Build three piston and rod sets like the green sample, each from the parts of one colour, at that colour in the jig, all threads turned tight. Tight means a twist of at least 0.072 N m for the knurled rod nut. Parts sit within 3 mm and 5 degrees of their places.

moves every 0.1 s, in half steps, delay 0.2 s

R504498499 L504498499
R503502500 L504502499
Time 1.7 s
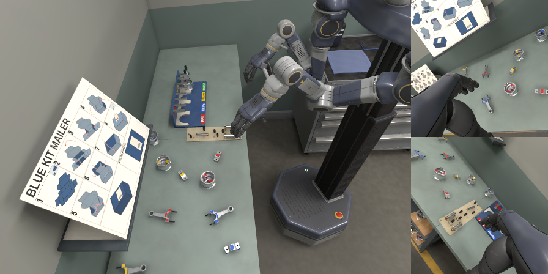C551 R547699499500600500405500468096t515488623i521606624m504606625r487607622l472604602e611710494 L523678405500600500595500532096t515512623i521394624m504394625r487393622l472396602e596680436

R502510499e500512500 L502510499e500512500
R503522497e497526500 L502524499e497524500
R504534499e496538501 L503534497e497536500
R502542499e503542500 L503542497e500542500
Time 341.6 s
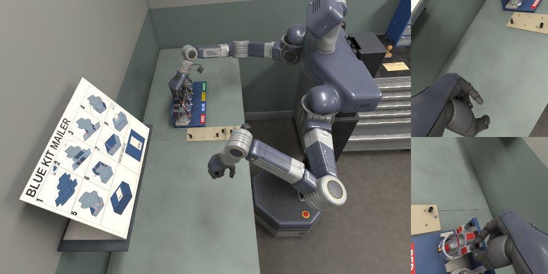C551 R447731510500600500429500430001t511535624i516558626m507545572r491541565l479540557e531699562 L500710375524597489587474457012t515473624i515435625m507457574r490460566l478461560e573687339

Rt491500500i508499500
R501500502t488504500i511496500
Rt491507500i509494500
Rt497507499i503493499
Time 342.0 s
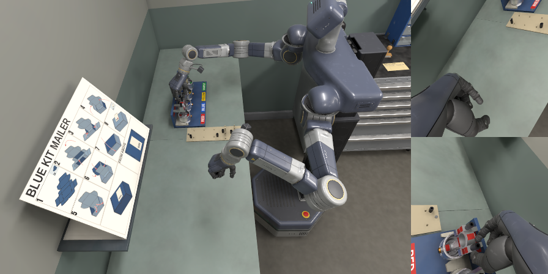C551 R447731509500600500429500430008t511531624i519563626m507545572r491541565l479540557e531699562 L500710375523597489587474457012t515473624i515435625m507457574r490460566l478461560e573687339

Rt504508499i498492498
Rt507509499i495491498
Rt508505500i496494499
Ri497495499
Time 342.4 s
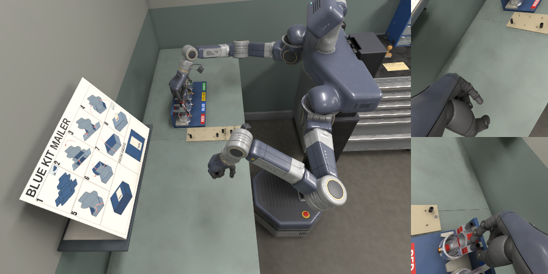C551 R447731509500600500429500430000t504538624i526555625m507545572r491541565l479540557e531699562 L500710375524597489587474457012t515473624i515435625m507457574r490460566l478461560e573687339

Rt507504499i497496498
Rt508504499
Rt509505498i496496497
Rt510505498
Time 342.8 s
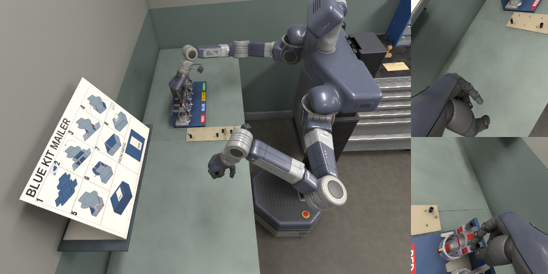C551 R447731509500600500429500430000t506539624i523555626m507545572r491541565l479540557e531699562 L500710375524597489587474457012t515473624i515435625m507457574r490460566l478461560e573687339

Rt510505498i496494498
Rt510506498
Rt510506498
Rt507505499i500493498
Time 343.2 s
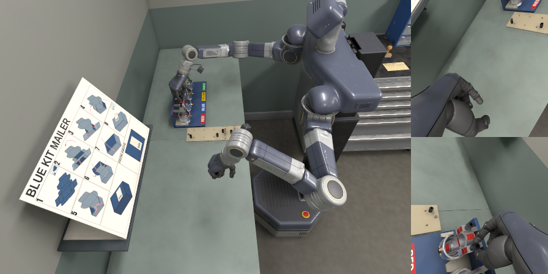C551 R447731509500600500429500430000t508538623i519557625m507545572r491541565l479540557e531699562 L500710375524597489587474457012t515473624i515435625m507457574r490460566l478461560e573687339

Rt506500500i499498499
Rt506494501i499504500
Rt506493501i499506500
hold
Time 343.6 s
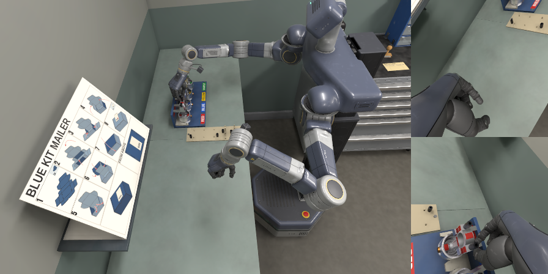C551 R447731510500600500428500430000t510538623i516557626m507545572r491541565l479540557e531699562 L500710375524597489587474457012t515473624i515435625m507457574r490460566l478461560e573687339

Rt501497500
Rt499499500
Ri501500500
Rt500501500i500500499
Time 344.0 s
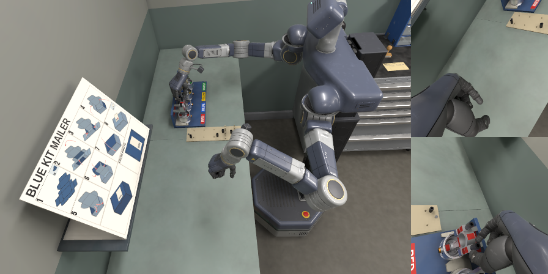C551 R448731509500600500429500430008t516531624i515563626m507545572r491541565l479540557e531699562 L500710375523597489587474457012t515473624i515435625m507457574r490460566l478461560e573687339

Rt499500500m499500501r500500501l500500501
Ri499501500m499499503l500500502
R503496500t499498500i499503500
R507480499500498500500t500498500m500499501
R514462495498494501500
R544468477498482501500
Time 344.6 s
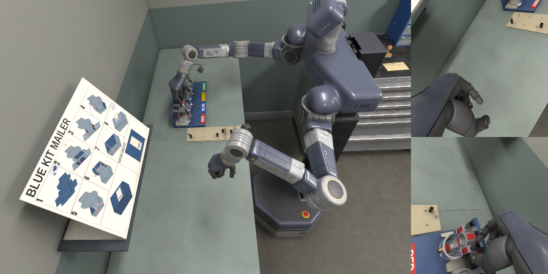C551 R447731509500600500428500430009t515530624i515564625m506544574r491541566l479540559e531699562 L500710375524597489587474457012t515473624i515435625m507457574r490460566l478461560e573687339

R581488459500470500500e514508517
R598504449500464500500e521518518
R603510447500462500500e520528511
R603520447500460500500e518530505
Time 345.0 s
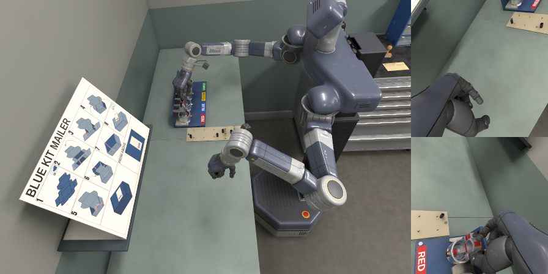C551 R457726504500600500438500421011t515529624i515565625m506544574r491541566l479540559e533699565 L500710375524597489587474457012t515473624i515435625m507457574r490460566l478461560e573687339

R600530447499460498500e517530504
R596542448500464497500
R593550451500464497500
R590558454500466500500
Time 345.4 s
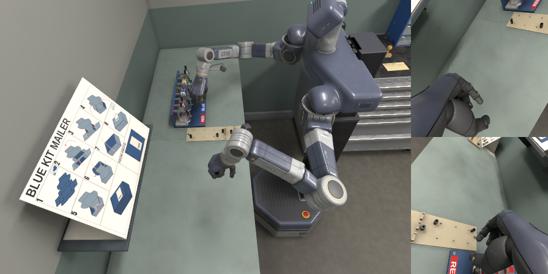C551 R478730492499600500464500407011t515529624i515565625m506544574r491541566l479540559e538705567 L500710375524597489587474457012t515473624i515435625m507457574r490460566l478461560e573687339

R585564455500468500500
R582564457499468498500e519540489
R578562458499470498500e516534488
R559556470500478500500e515530490
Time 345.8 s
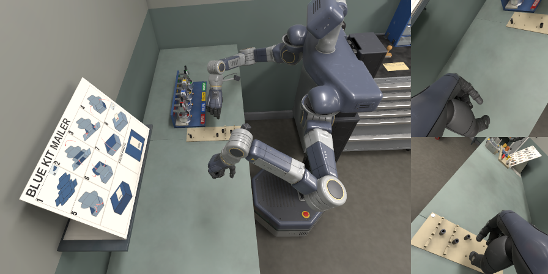C551 R498743481499600501489501401011t515529624i515565625m506544574r491541566l479540559e542715565 L500710375524597489587474457012t515473624i515435625m507457574r490460566l478461560e573687339

R535548483500486500500e513524491
R516528494
hold
hold
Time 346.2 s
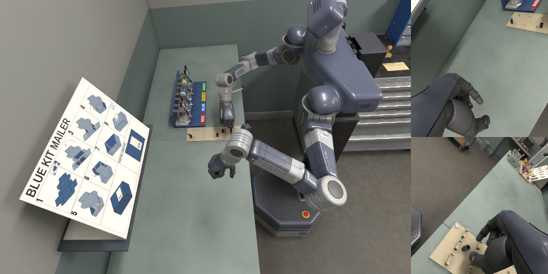C551 R510754475499600500505500400011t515529624i515565625m506544574r491541566l479540559e546722563 L500710375524597489587474457012t515473624i515435625m507457574r490460566l478461560e573687339

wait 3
R501498502
hold
hold
R500514500
R500528500499500498500
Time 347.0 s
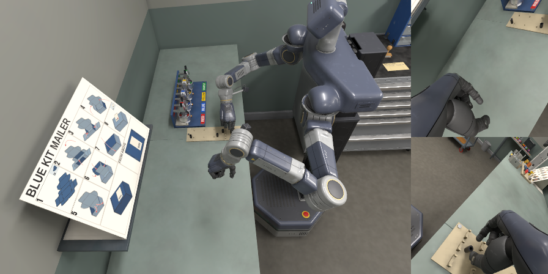C551 R511756474500600500507500400011t515529624i515565625m506544574r491541566l479540559e546722563 L500710375524597489587474457012t515473624i515435625m507457574r490460566l478461560e573687339

R501534502
R501530502
R501516502
R501504502
